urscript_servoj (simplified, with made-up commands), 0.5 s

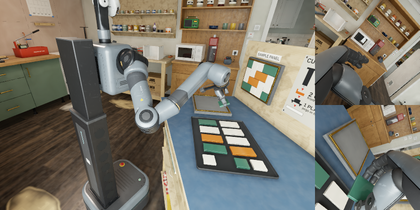R joints -33 42 54 129 77 -74 -52, 360 -564 170, 33 -36 -88, 82 56 7, 46, tips 16 11 123, 26 73 125, 6 73 124, -13 42 57. L joints -18 36 32 135 -118 40 -107, 493 277 316, 67 -73 -15, -74 -67 -7, 96, tips 17 13 122, 29 -106 123, 6 -107 125, -18 -107 121. Torso joints 688. Base. Camera -432 -787 509, 68 58 -45, 66 -75 2
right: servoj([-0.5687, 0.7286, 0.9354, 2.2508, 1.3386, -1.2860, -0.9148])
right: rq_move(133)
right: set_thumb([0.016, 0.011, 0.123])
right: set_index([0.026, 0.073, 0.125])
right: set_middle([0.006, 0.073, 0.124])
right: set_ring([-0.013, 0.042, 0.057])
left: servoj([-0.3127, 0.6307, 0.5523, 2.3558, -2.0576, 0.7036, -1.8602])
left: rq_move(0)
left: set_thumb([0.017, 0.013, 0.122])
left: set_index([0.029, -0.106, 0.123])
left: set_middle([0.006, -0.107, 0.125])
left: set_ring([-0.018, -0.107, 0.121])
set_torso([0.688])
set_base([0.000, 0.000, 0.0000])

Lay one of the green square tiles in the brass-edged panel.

right: servoj([-0.3129, 0.8176, 0.5902, 2.1891, 1.1251, -1.0987, -0.6543])
right: rq_move(173)
right: set_thumb([0.018, 0.024, 0.122])
right: set_index([0.025, 0.064, 0.124])
right: set_middle([0.006, 0.068, 0.123])
right: set_ring([-0.013, 0.041, 0.057])
left: servoj([-0.3136, 0.6306, 0.5520, 2.3551, -2.0558, 0.7020, -1.8620])
set_base([0.000, 0.000, -0.0003])
